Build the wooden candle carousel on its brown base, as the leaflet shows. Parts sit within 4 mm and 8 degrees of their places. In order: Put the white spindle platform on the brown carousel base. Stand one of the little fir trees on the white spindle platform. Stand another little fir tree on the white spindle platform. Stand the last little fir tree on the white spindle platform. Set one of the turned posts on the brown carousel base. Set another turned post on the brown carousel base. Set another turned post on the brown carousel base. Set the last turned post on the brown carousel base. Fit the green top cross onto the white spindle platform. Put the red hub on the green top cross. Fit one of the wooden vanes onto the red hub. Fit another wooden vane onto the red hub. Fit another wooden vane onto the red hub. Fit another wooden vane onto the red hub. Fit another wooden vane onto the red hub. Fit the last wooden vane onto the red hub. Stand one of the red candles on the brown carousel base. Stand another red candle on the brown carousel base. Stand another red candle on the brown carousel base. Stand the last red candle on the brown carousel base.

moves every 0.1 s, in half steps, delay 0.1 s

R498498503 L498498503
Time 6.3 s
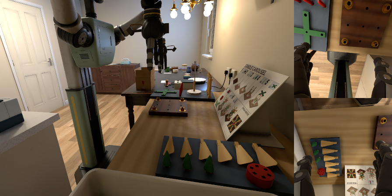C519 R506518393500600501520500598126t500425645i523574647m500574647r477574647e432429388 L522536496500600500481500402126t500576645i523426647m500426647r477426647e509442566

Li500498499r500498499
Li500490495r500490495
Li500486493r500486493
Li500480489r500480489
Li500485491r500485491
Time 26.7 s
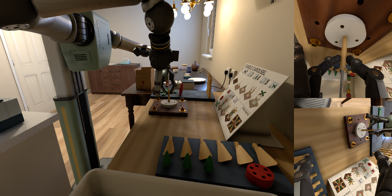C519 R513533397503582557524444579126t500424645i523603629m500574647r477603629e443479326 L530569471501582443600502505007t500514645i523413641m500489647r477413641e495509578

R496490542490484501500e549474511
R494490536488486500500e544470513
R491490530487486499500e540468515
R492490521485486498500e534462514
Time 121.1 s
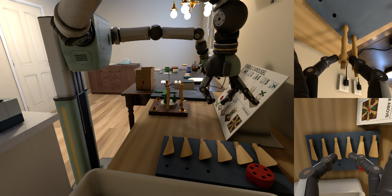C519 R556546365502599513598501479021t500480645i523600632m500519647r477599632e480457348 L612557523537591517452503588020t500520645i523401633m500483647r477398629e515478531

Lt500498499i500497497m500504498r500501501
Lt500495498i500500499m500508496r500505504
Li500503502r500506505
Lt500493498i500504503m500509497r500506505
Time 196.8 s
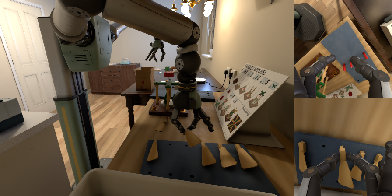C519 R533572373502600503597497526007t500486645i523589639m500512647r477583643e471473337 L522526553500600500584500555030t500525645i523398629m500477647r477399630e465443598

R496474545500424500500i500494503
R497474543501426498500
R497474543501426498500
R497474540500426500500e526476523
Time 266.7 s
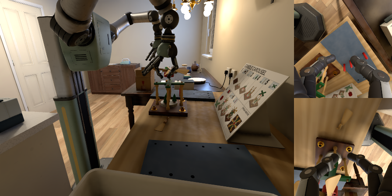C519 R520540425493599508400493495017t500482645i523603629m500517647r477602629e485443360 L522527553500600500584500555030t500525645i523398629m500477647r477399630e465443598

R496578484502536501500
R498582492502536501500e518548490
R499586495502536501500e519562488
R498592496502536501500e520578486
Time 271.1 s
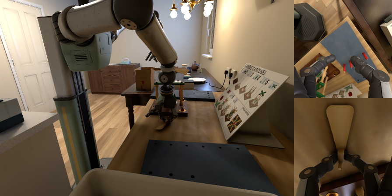C519 R520592424500599515413492549008t500482644i523598633m500508646r477597633e493480356 L522527553500600500584500555030t500525645i523398629m500477647r477399630e465443598

Ri500494505r500494505
Rt500506499r500493505
R491504499
R491498499
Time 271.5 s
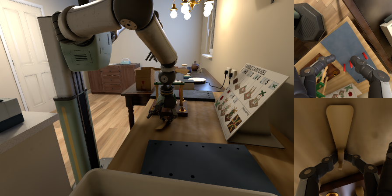C519 R520592424499599515413492549008t500482644i523593638m500508646r477590639e493480356 L522527553500600500584500555030t500525645i523398629m500477647r477399630e465443598

R493490500i500499501r500497502
R496478500
R497470501t500504499r500497501
R497470501t500503499i500501499m500495498r500500499
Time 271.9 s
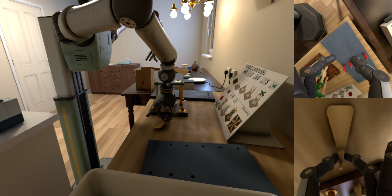C519 R519588424498599515413491549008t500483645i523591639m500509647r477587641e492478355 L522527553500600500584500555030t500525645i523398629m500477647r477399630e465443598

R498480499i500503498r500502499
Ri500504497r500503498
Ri500505496r500502499
hold
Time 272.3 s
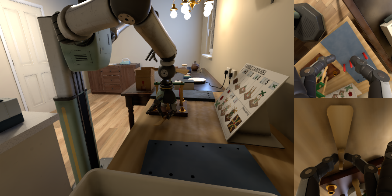C519 R519586424498599515413491549008t500483645i523592638m500509647r477589640e492476355 L522527553500600500584500555030t500525645i523398629m500477647r477399630e465443598

R498498499501498498500
R503494488506496494500r500501499
R507488474513494489500
R512484461522492487500
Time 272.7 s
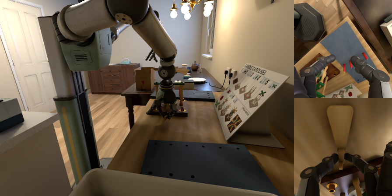C519 R521585421501598520411492546008t500483645i523591638m500509647r477589639e487477350 L522527553500600500584500555030t500525645i523398629m500477647r477399630e465443598

R515482453527488483500e425506435
R517482449528488482500e419504437
R520482449529486483500
R520482449530486485500
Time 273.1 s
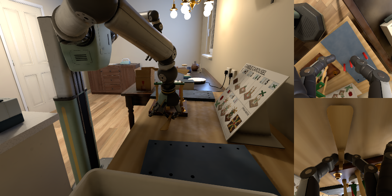C519 R525581411510591540407494536008t500483645i523591638m500509647r477590638e470478336 L522526553500600500584500555030t500525645i523398629m500477647r477399630e465443598

R520484449530486485500
R518486450530486485500e447528475
R518488450530486485500
R518488450529488487500
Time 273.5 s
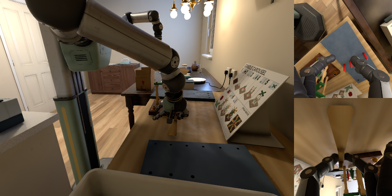C519 R530578401513578561403497525008t500483645i523591638m500509647r477590638e457483330 L522527553500600500584500555030t500525645i523398629m500477647r477399630e465443598

R518488455528488489500
R515490460525488490500
R510492464521490492500
R505490468514494497500
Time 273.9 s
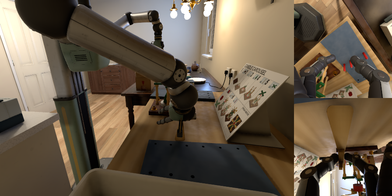C519 R533576392512564576401500516008t500483645i523591638m500509647r477590638e456485330 L522527553500600500584500555030t500525645i523398629m500477647r477399630e465443598

R501486472508496498500
R496482472
R494480468
R495484466
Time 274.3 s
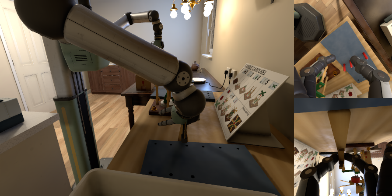C519 R533572385511561578401500514008t500483645i523591638m500509647r477590638e455485329 L522527553500600500584500555030t500525645i523398629m500477647r477399630e465443598

R493488465
R493492465
R494494464
R491496464
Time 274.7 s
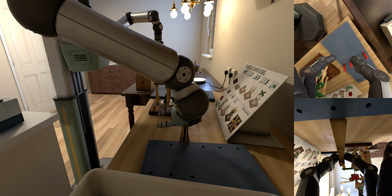C519 R532571377511561578401500514008t500483645i523591638m500509647r477590638e453484328 L522527553500600500584500555030t500525645i523398629m500477647r477399630e465443598

R491498464
R492502463
R493504465
R493510465
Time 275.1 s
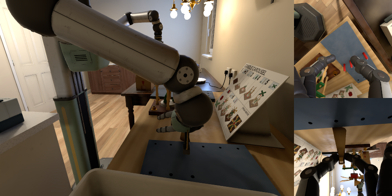C519 R531571369511561578401500514008t500483645i523591638m500509647r477590638e454484329 L522526553500600500584500555030t500525645i523398629m500477647r477399630e465443598

R492514467
R493516473
R496516476498500499500
R495510485
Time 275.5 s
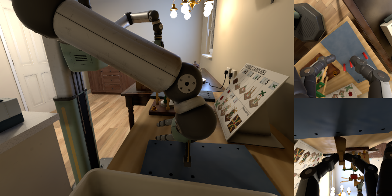C519 R530575362511561578401500514008t500483645i523591638m500509647r477590638e456485329 L522527553500600500584500555030t500525645i523398629m500477647r477399630e465443598

hold
hold
hold
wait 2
R498498503
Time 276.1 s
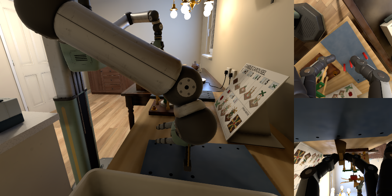C519 R530575361511562578401500514008t500483645i523591638m500509647r477590638e456485329 L522527553500600500584500555030t500525645i523398629m500477647r477399630e465443598

hold
R498498503
hold
hold
R497498489497500501500
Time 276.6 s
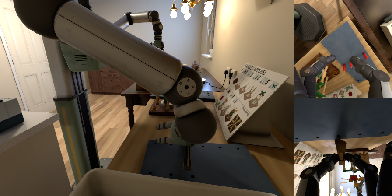C519 R530576362511562578401500514008t500483645i523591638m500509647r477590638e455485329 L522527553500600500584500555030t500525645i523398629m500477647r477399630e465443598

R495498478495500501500
R495496474492500502500
R495498474492500502500e511502502
R497498482490500501500e507502504
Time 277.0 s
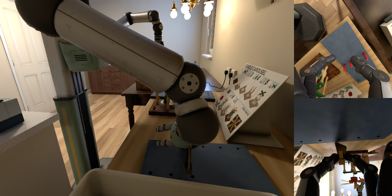C519 R530575356511566575401500514008t500483645i523591638m500509647r477590638e456484330 L522527553500600500584500555030t500525645i523398629m500477647r477399630e465443598

R496502488485502502500
R497502493479500504500
R496504495475500503500
R498502496472500504500
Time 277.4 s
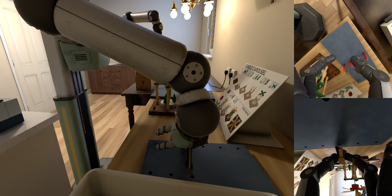C519 R529577353510576564401500515008t500483645i523591638m500509647r477590638e455482329 L522527553500600500584500555030t500525645i523398629m500477647r477399630e465443598

R498504496468500506500
R498506496466500505500
R498506496468500506500
R498506496468500506500
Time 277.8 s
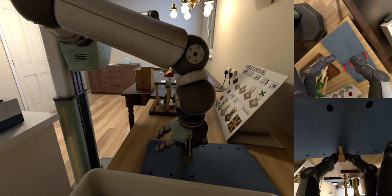C519 R529578351506590544401500515008t500483645i523591638m500509647r477590638e455480329 L522527553500600500584500555030t500525645i523398629m500477647r477399630e465443598

R498508496466500505500
R498508496467500504500
R498506499469500505500
R497506501469500505500
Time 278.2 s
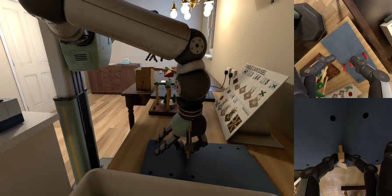C519 R529581350503598521401500515008t500483645i523591638m500509647r477590638e458478330 L522527553500600500584500555030t500525645i523398629m500477647r477399630e465443598

R499506502469500505500
R497506501476500504500
R497504501484500504500
R498502499490500501500
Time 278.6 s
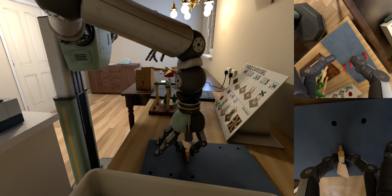C519 R529582349500600503401500514008t500483645i523591638m500509647r477590638e463477332 L522527553500600500584500555030t500525645i523398629m500477647r477399630e465443598

R497498501
R496490500
R496480502500502500500
R495474511503504499500
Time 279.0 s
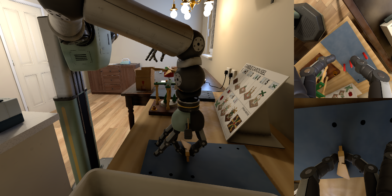C519 R528580349500600501401500515008t500483645i523591638m500509647r477590638e462476332 L522526553500600500584500555030t500525645i523398629m500477647r477399630e465443598

R493472519505508499500
R487478529508518498500
R483486539511526497500
R482494541514530497500
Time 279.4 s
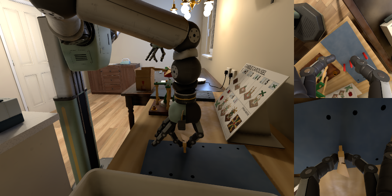C519 R526576355503600507404501527008t500483645i523592638m500509647r477590638e458476330 L522527553500600500584500555030t500525645i523398629m500477647r477399630e465443598

R482498541515530495500
R483500539514530492500
R483500539514530492500
R481504540514530492500
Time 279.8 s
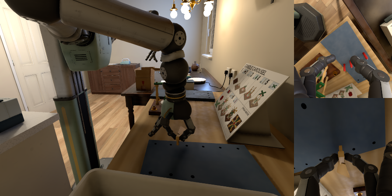C519 R523576363509598515411501546008t500483645i523592638m500509647r477590638e452478328 L522527553500600500584500555030t500525645i523398629m500477647r477399630e465443598

R483506539512530491500
R485508536509524494500
R488512528506516494500
R492520516
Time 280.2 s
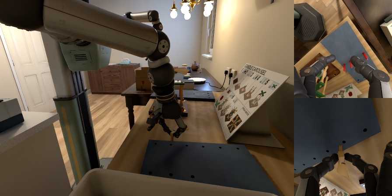C519 R520578372519596520423502564008t500483645i523592638m500509647r477590638e444481326 L522527553500600500584500555030t500525645i523398629m500477647r477399630e465443598

R494524506501502498500
R497516501
R497504501
hold
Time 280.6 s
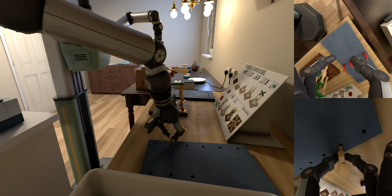C519 R520582372520596520424502565008t500483645i523592638m500509647r477590638e444482326 L522527553500600500584500555030t500525645i523398629m500477647r477399630e465443598

hold
R499496502502510501500
R500496500502520501500
R498496499503530499500
R498496499503538499500
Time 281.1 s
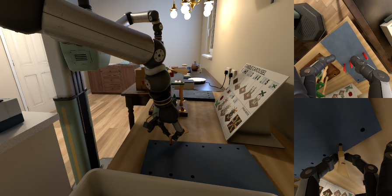C519 R520582372521596519431501572008t500483645i523592638m500509647r477590638e443482326 L522527553500600500584500555030t500525645i523398629m500477647r477399630e465443598

R498498499504542500500
R498498499505542499500
R499498497504544498500
R501496498504542498500
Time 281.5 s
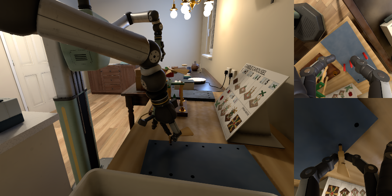C519 R520582372528595515457499590008t500483645i523592638m500509647r477590638e441483325 L522527553500600500584500555030t500525645i523398629m500477647r477399630e465443598

R498498499504542498500
R498500499503544499500
R498500499503542499500
R501500498504538498500
